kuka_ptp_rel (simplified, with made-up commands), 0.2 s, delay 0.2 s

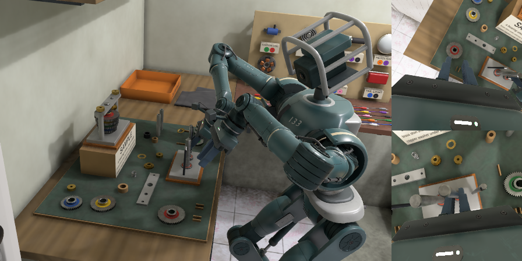R joints 117 38 -116 134 -113 81 114, 415 -156 95, 54 -16 -83, -27 -96 0, 11. L joints 123 45 -97 129 -94 85 84, 420 141 219, 56 0 -83, 0 -100 -1, 26. Torso joints 285. Base. Camera 609 1103 825, -15 -87 -46, -99 13 8

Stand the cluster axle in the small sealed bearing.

R: PTP_REL {A1 -0.64, A2 -0.04, A3 -0.40, A4 0.01, A5 -0.92, A6 -0.13, A7 0.36}
R: GRIP(0.0)
